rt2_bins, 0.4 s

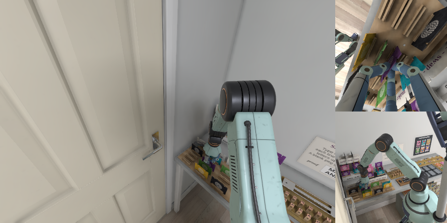R 349 -325 59, 1 -3 -100, 15 -99 4, 1, tips 0 -10 147, 7 4 146, -6 4 147. Base. Camera 47 162 744, 70 -45 -55, -54 -84 0

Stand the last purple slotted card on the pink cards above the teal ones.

0 128 128 135 128 128 128 198 128 140 119 114 120 112 142 120 112 128 128 128
